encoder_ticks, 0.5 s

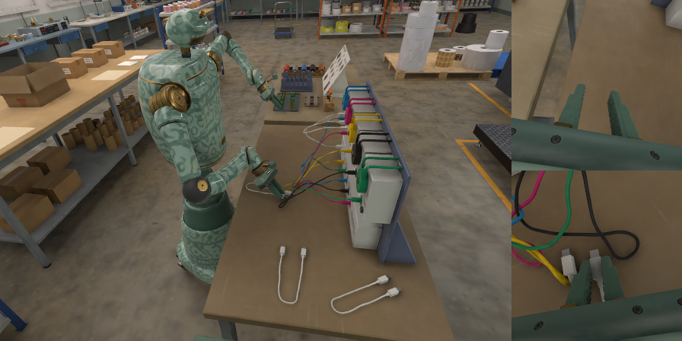R joints 32 41 -68 118 32 -103 117, 433 -209 889, 63 -19 -75, -28 -96 1, 15. L joints 26 102 -58 138 32 -44 91, 371 401 1019, 66 0 -75, 0 -100 -1, 32. Torso joints 409. Base. Camera 526 -1124 1674, -17 80 -58, 98 17 -5
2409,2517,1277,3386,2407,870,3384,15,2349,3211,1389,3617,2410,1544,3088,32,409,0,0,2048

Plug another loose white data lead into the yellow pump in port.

2386,2565,1360,3573,2552,671,3439,0,2349,3211,1389,3618,2411,1544,3087,32,409,0,0,2048
